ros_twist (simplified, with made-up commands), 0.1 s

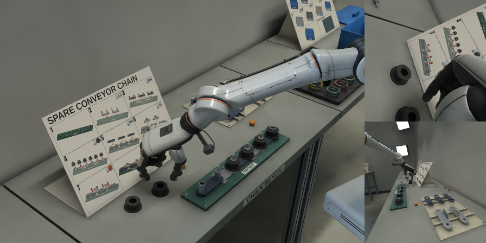R 406 656 64, 15 -8 -98, 51 86 1, 34, tips 21 28 177, 22 105 178, 9 62 105, -14 57 94, -30 56 84. Base. Camera -556 1233 968, 70 -47 -54, -54 -84 3

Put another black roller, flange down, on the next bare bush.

twist: {linear: {x: 0.009, y: -0.006, z: -0.083}, angular: {x: 0.00, y: 0.00, z: 0.00}}
gripper: {position: 0.034}
thumb: {thumb_x: 0.000, thumb_y: 0.000, thumb_z: 0.000}
index: {index_x: 0.000, index_y: 0.000, index_z: 0.000}
middle: {middle_x: 0.000, middle_y: 0.000, middle_z: 0.000}
ring: {ring_x: 0.000, ring_y: 0.000, ring_z: 0.000}
little: {little_x: 0.000, little_y: 0.000, little_z: 0.000}
cmd_vel: {linear: {x: 0.000, y: 0.000}, angular: {z: 0.00}}
